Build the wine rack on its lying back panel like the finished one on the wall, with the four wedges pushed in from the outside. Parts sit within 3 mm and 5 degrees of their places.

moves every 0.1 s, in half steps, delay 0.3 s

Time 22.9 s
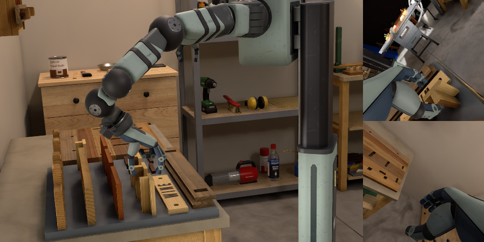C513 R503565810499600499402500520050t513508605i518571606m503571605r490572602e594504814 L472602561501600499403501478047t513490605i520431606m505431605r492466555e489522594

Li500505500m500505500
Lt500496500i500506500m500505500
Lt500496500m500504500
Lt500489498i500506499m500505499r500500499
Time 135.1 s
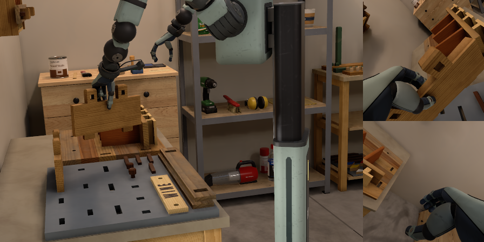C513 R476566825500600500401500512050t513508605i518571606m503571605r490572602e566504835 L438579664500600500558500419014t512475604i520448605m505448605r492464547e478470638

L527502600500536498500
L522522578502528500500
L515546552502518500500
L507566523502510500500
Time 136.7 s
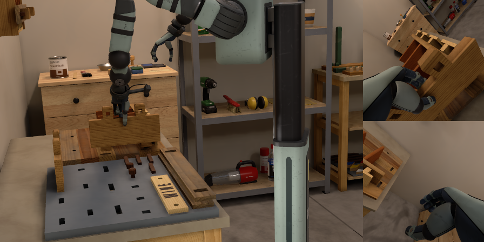C513 R476566825500600500401500512050t513508605i518571606m503571605r490572602e567504835 L444602695500600500524500403014t512475604i520448605m505448605r492464547e462489657

hold
hold
hold
L499504508500500498500
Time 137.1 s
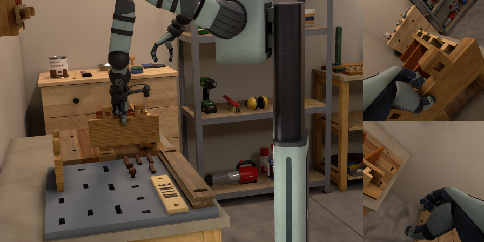C513 R476566825500600500401500512050t513508605i518571606m503571605r490572602e567504835 L444602694500600500524500403014t512475604i520448605m505448605r492464547e462489657

L498510516498500498500
L499512510
L500514502
L502514498
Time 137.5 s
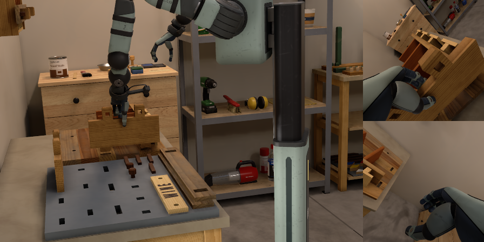C513 R476566825500600500401500512050t513508605i518571606m503571605r490572602e567504835 L444603696501600500524500403014t512475604i520448605m505448605r492464547e461489657

L503514496
L502510498
hold
hold
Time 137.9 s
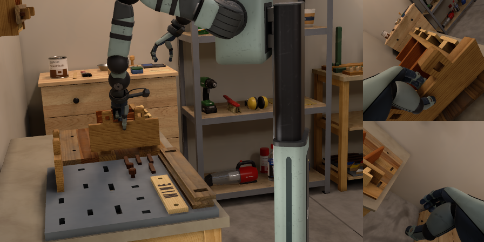C513 R476566825500600500401500512050t513508605i518571606m503571605r490572602e567504835 L443607696501600499524499403014t512475604i520448605m505448605r492464547e460493659

hold
hold
L501506496
L501514496
L502510498
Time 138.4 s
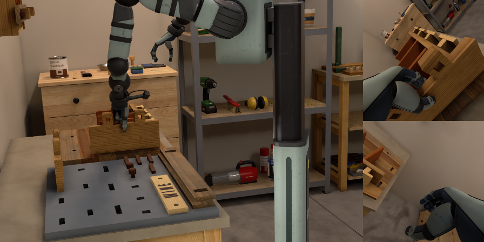C513 R476566825500600500401500512050t513508605i518571606m503571605r490572602e567504835 L443607697501600499524499403014t512475604i520448605m505448605r492464547e460494659

Lt501486496i499507498m500506498
L502500498t500495499i500502500m500502500
L500498498t500501500i500499500m500499500
hold
Li500499500m500499500
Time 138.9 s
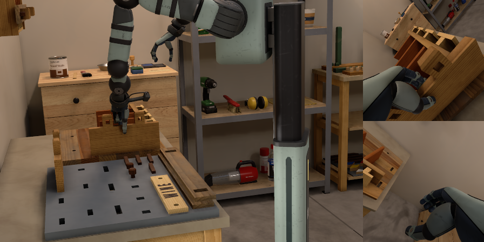C513 R476566825500600500401500512050t513508605i518571606m503571605r490572602e566504835 L443609697501600499524499403015t512476604i520448606m505448605r492464547e459496659

Lt500500499i500499500m500499500
L502494498t500502500i500497500m500497500
L502472498t500507500i500493500m500493500r500501502
L503446496t500509500i500491500m500492500r500501504
L499422492500496500500t500506500r500501504
L494410485500490500500m500496500r500501505
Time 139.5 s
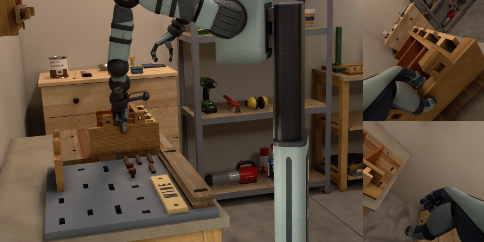C513 R476566825500600500401500512050t513508605i518571606m503571605r490572602e566504835 L443606697501600499524499403023t512479604i520444605m505444605r492464548e460493659

L484426468500480500500r500501504
L472452454500470498500r500501503
L465478445500464498500r500500502
L463494443500464500500
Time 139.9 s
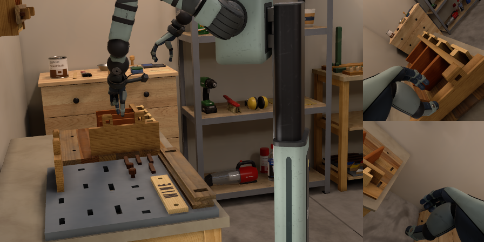C513 R476566825500600500401500512050t513508605i518571606m503571605r490572602e567504835 L442591695501600499529499404035t512485604i520437605m505437605r492466553e466481657

L465498445500464502500
L467500445500464502500
L469500445500464500500
L467498445500464500500
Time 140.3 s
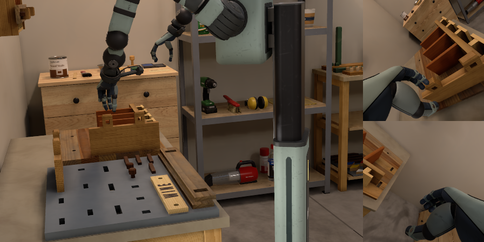C513 R475566825500600500401500512050t513508605i518571606m503571605r490572602e566504835 L433587681501600500557499418036t512485604i520437605m505437605r492466555e470476649

L467498445500464502500
L467500445500464502500
L467500445498462500500
L467500445498462500500
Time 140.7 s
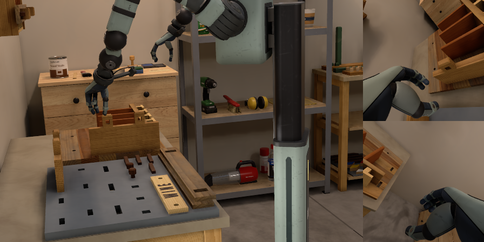C513 R476566825500600500401500512050t513508605i518571606m503571605r490572602e566504835 L427586671501600500575499434036t512485604i520437605m505437605r492466555e471476645

L467500447500464502500
L467500447500464502500
L469500445500464500500
L467498445500464500500
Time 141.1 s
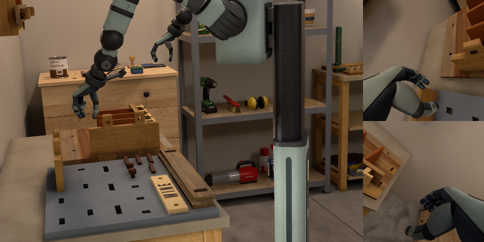C513 R476566825500600500401500512050t513508605i518571606m503571605r490572602e566504835 L419587659501600500591499458036t512485604i520437605m505437605r492466555e471476642

L467498445500464500500
L467500447498464500500
L469502447498464502500
L469506447500464502500
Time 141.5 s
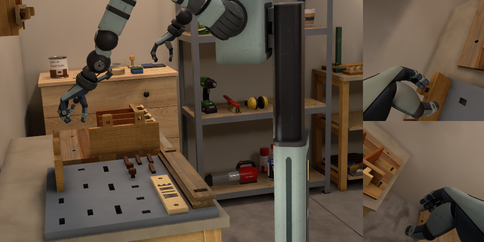C513 R476566825500600500401500512050t513508605i518571606m503571605r490572602e566504835 L412587647501600500599499484036t512485604i520437605m505437605r492466555e471478641

L470522450500466500500
L474540454500470500500
L484552472500482502500
L495552489
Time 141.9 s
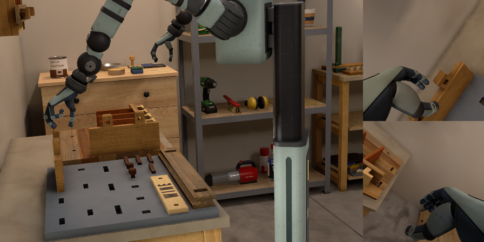C513 R476566825500600500401500512050t513508605i518571606m503571605r490572602e566504835 L404588635500600500599500512036t512485604i520437605m505437605r492466555e469481641

L502532498
L504510501500500500500
hold
hold
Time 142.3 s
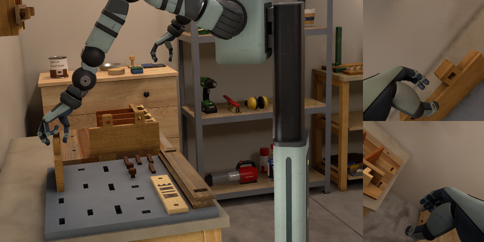C513 R475566825500600500401500512050t513508605i518571606m503571605r490572602e566504835 L401599630500600500597500523036t512485604i520437605m505437605r492466555e464491641

hold
hold
L502516500i500501500
L502534500t501494500i499503500m500503500
L502540498t501499500i500502500m500501500
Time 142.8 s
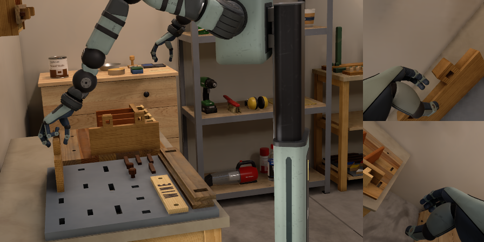C513 R476566825500600500401500512050t513508605i518571606m503571605r490572602e566504835 L401599631500600500597500523036t512485604i520437605m505437605r492466555e463492641

L502538498t500496500i500504500m500504500
L502522498t500495500i500505500m500506500
L502506498t500491500i500505500m500510500
Lt500494500i500505500m500505500
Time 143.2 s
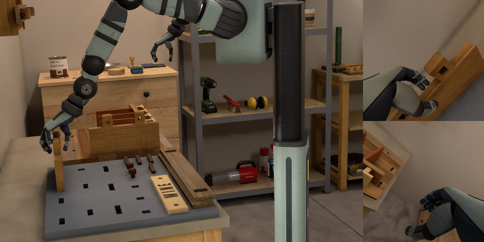C513 R476566825500600500401500512050t513508605i518571606m503571605r490572602e566504835 L401606631500600500597500523031t513482604i520439605m505438605r492466555e461499641

Li500505500m500505500
Lt500500499i500502500m500501500
Lt501487496i499506498m500507497r500500499
Lt503475490i498511495m500512494r500500497
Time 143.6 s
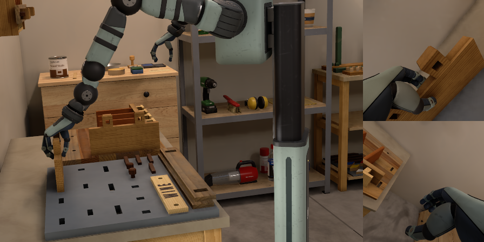C513 R476566825500600500401500512050t513508605i518571606m503571605r490572602e567504835 L401608631500600500597500523018t513476604i520445605m505446605r492466555e461499641

L502496498t504470486i498514494m499515492
L502486500m499514493
L502472500t503471487i498515495m499515493r500500498
L502464500t503472487r500500498
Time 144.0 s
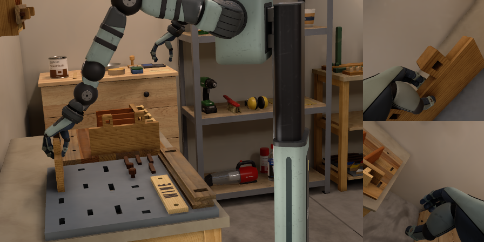C513 R476566825500600500401500512050t513508605i518571606m503571605r490572602e567504835 L401608631500600500597500523014t513474604i520447605m506447605r492466553e461499641

L502460500t503474488i498514495r500500498
L502454500t503476490i498512495m500513494r500500498
L502454498t502479492i498511496m500511495r500500498
L502468498t502481493i498509497m500510496r500500498
